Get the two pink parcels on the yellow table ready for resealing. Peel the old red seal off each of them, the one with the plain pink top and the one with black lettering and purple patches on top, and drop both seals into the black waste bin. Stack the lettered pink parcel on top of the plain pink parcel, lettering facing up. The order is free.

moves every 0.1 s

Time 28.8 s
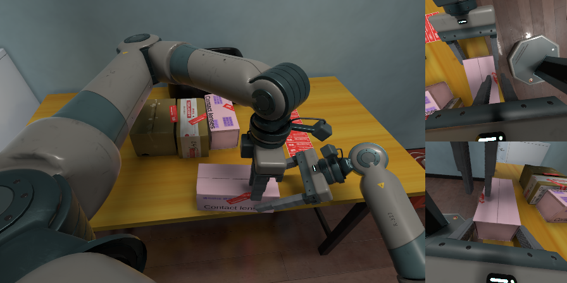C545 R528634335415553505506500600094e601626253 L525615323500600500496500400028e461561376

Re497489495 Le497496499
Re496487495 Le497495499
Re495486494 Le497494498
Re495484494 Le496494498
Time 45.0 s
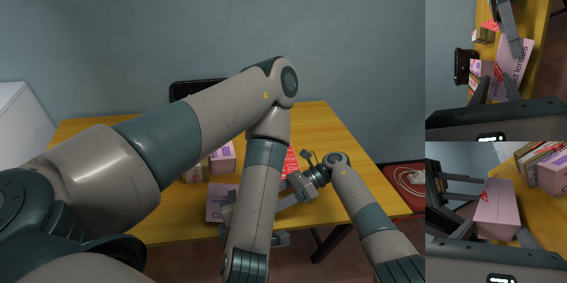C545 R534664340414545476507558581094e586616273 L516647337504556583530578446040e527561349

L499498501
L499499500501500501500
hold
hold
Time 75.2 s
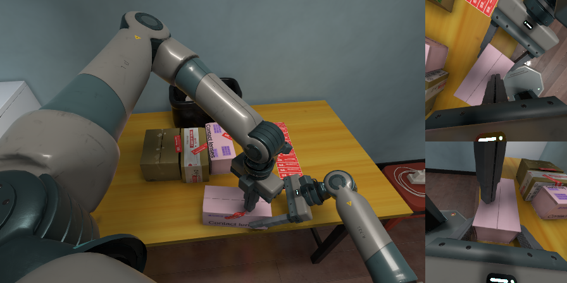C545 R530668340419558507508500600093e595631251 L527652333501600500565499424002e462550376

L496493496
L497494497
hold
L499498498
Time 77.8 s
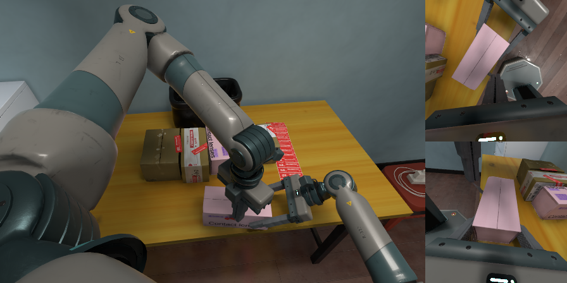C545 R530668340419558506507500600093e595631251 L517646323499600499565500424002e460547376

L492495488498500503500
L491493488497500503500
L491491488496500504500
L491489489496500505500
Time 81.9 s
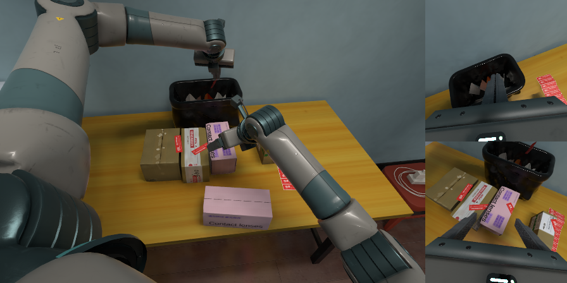C545 R511640388474579555591501542112e573609282 L506616456507578562599501487002e429541372

R490519525e485472520 L501508510
R494515516e492481512 L502501501
R497507507501500500500e496490506
R500501500
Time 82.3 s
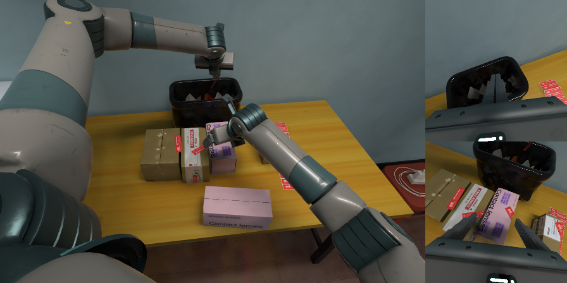C545 R508645396478580556593500537112e570602287 L506618459507577564599500489002e431542372

hold
hold
R498501501500500500460 L500499499500500500540
R497503503500500500460e494493505
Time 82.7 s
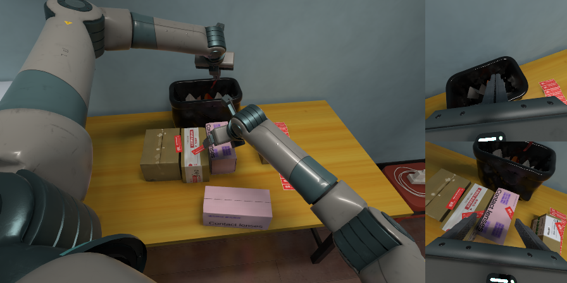C545 R508646396478580556593499537106e570602287 L506618459507577564599500489004e431542373

R497506503500500500460e496492505
R499507501500500500473e499492504
R500505499
hold
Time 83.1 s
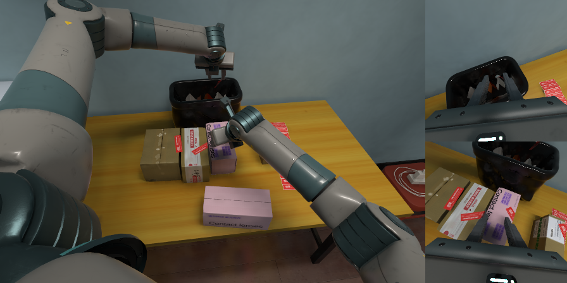C545 R507648397478580556593499537049e569600288 L506618459507577564599500489042e431542373

hold
hold
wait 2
R501504498 L487501498500493500500
R502509498 L474505498500485500500
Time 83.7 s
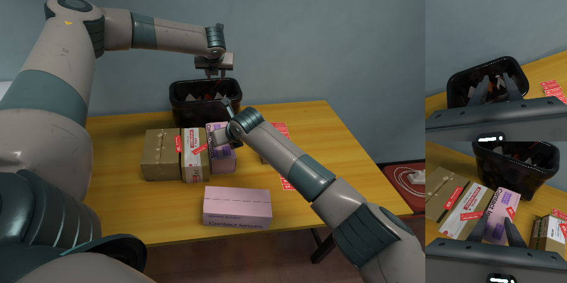C545 R507649397478580556593500537049e569600288 L504619459504577564600500493042e431542373

R503511498 L464508498501479500500
R502509498 L463511498501478500500
R502507498 L464517498500478500500
R502505498 L466523500500478500500
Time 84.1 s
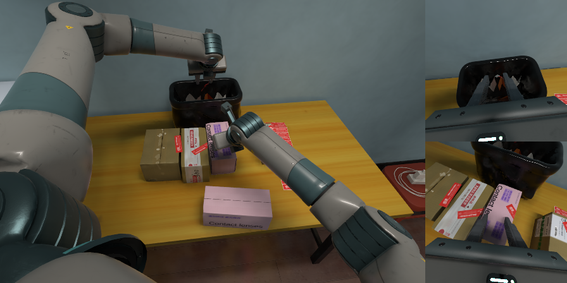C545 R508653397478580556593500537048e569601287 L491624459488577563598499519042e430544373

R504503497 L471530502500479501500
R507503496500499500500 L477535506500482501500e524517506
R513503494500496499500 L491535511500488501500
R518503492499493499500 L503531516
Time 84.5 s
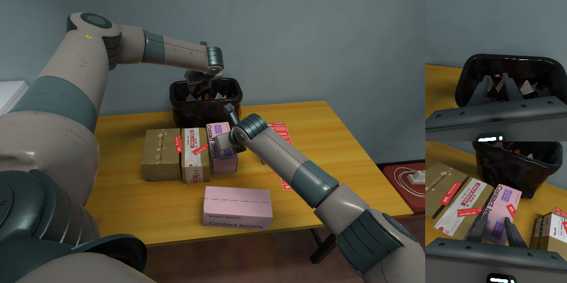C545 R510653396476579556592500540049e572602287 L485636462476577559593500538042e437550374

R521503491499492499500 L514529520
R522503491499492499500 L519527521
R520503491500492499500 L523523519
R519503492500493499500 L526517515
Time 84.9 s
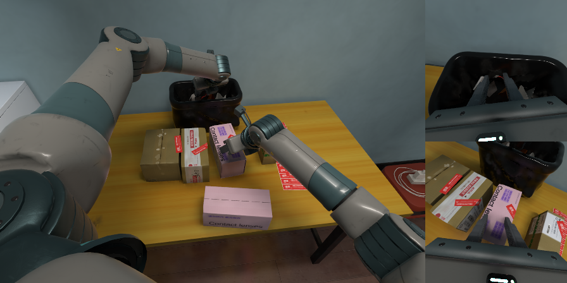C545 R516653394470579554587500548049e579602284 L491646469475577559592501539042e449557376

R514501494 L529510510
R510498495499498499500 L531504505
R505492497 L531494499
R503487498 L530486493
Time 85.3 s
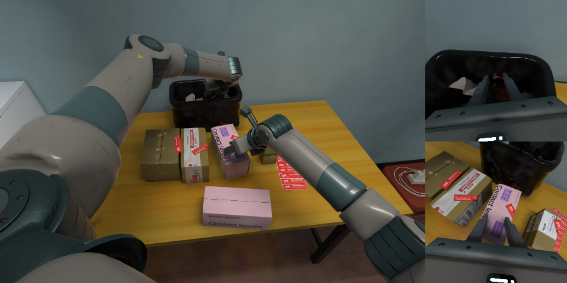C545 R519652392469580552586500551049e582602283 L501647471475577559592501539042e460562375

R501486498 L528479489
L526478486e518489500
L518483489
hold
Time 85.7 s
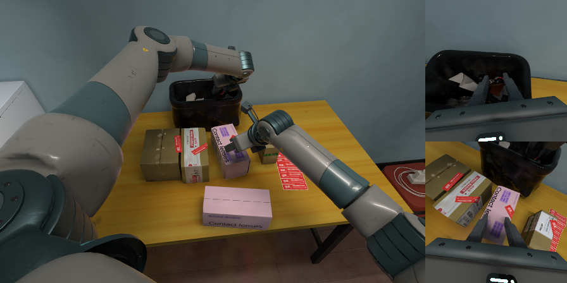C545 R519649392470580552586500551049e583600284 L509641468475577559592500538042e465557376

hold
hold
hold
hold
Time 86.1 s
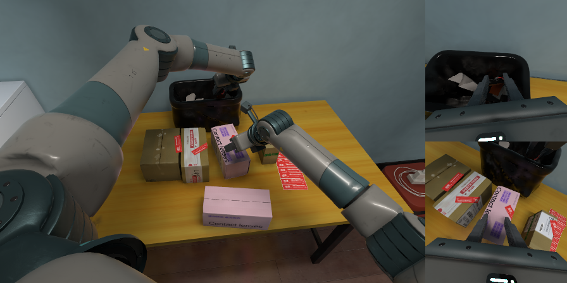C545 R519649392470580552586500551049e583600284 L509641467475577559592500538042e465557375

hold
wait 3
R501499494501502500540 L493501506504505501500
R503499489502505501540 L487503513507511502500
R504500484503507501540 L481505518509516502500
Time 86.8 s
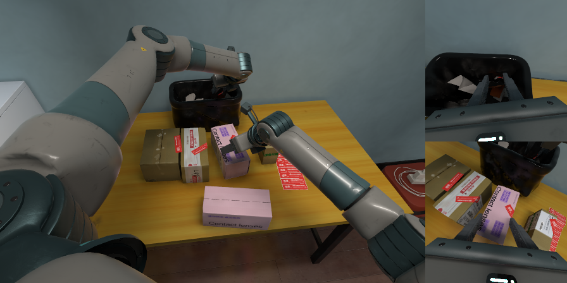C545 R519649391471579553587499549088e584602283 L507641470477574563594500534042e462557376

R504499483503508501528 L481504518510517502500
R503499483503508501500 L481504514509515502500
R504499483503508501500 L481504510507512502500
R504500484503507501500 L480503505505507501500
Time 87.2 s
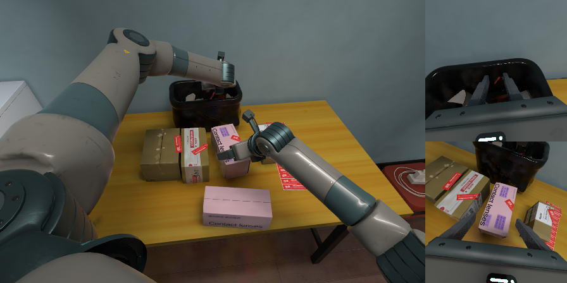C545 R521649386475577559591499540116e588607278 L501643476488567573599500516042e452559376

R505500483503507502500 L478502502
R504500484503507502500 L478501498502501500500
R504499483504508502500 L480500498
R503499483504508501500 L492499497
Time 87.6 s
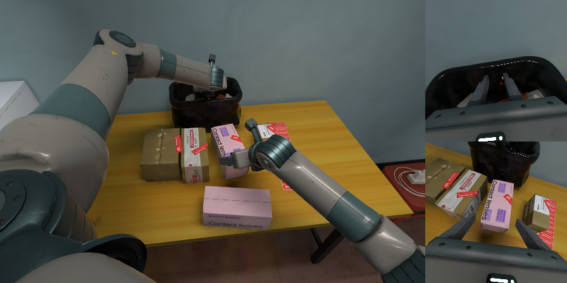C545 R522650381479574564595499532116e590612273 L494644476490565576599500514042e444559375

R504499484503507501500 L506498498
R503499489502505501500 L519496496500499500500
L526495495500497500500
L528494492499496500500e531499502
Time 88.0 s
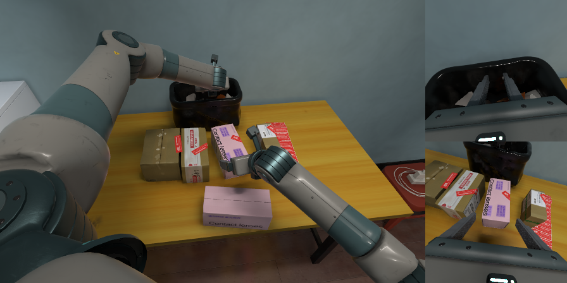C545 R523650377483572567597500525116e591617269 L498644476489565576599500515042e447559376

L529493490498495500500
L528492489498495500500
L527493489498495500500
L519495492
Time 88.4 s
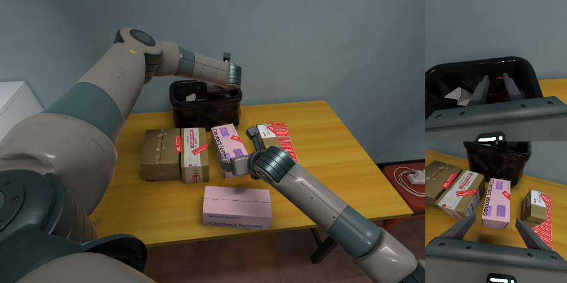C545 R523650377483572567597500525116e591617269 L507642473485566573598500520042e457558376

L510496495499498500500
hold
L500498498
hold
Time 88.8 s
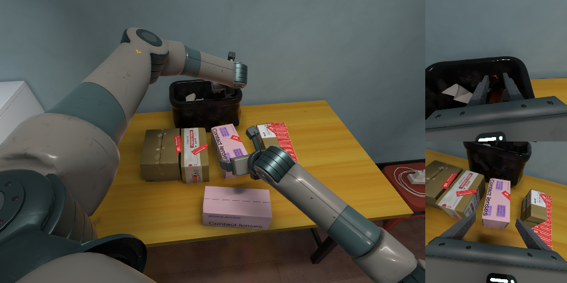C545 R523650377483572567597500525116e591617269 L510642472484567572598500522042e460558376

hold
hold
hold
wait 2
R500502501 L502479490
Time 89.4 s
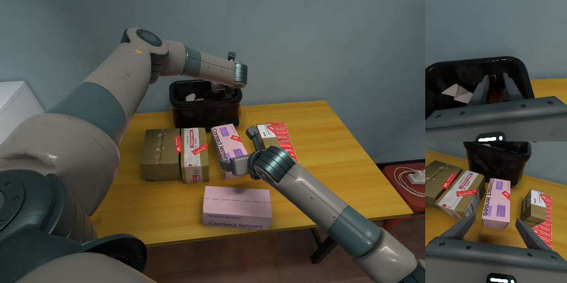C545 R523650377483572567597500525116e591617269 L510642472484567572598500522042e460558376

R499505503 L504461481
R498508504 L506447473
R498508504 L505450468499498499500e487470500
R499508505500500499500 L504465468495494496500e493475499
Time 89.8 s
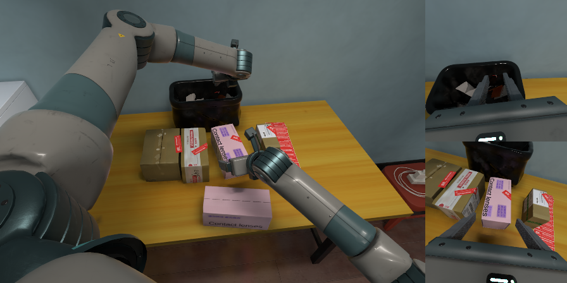C545 R522652378483572567597500526116e590617270 L511628465484567572598500522042e453549376

R499508506 L505480467491489493500e500484499
R499509506 L504494466488486491500
R499509506 L504499464487484491500
R498508506 L503501463486484490500
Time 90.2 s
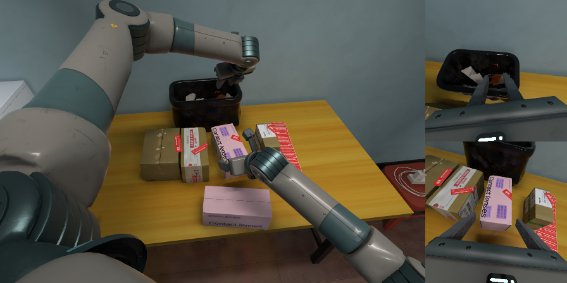C545 R522656381483572567597499526116e587617270 L513623452481578559592494539042e452544376

R498507505500500500500 L504501463486484490500
R498507505 L504501462487484490500
R499508505 L505502462487484490500
R499509506 L505502462487484490500
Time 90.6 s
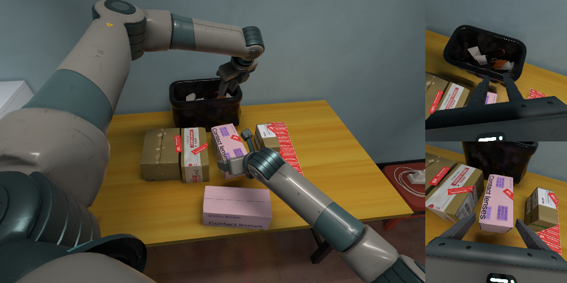C545 R521658383483572567597499526116e585617271 L514624441481587545583490554042e451544376

R499509505 L506502463486484490500
R498508505 L506501462486484490500
R498508505 L506501463486484490500e497501500
R498508505500500500500 L506501462487485490500
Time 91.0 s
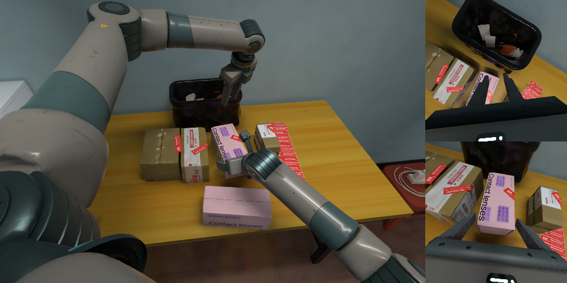C545 R521662386483572567597499526116e583618272 L516625427486596524568492572042e449545376

R498508505 L506501464487485490500
R498508505 L506503465487485490500
R498508506 L506505468487485490500
R499508506499500500500 L505510472488486491500
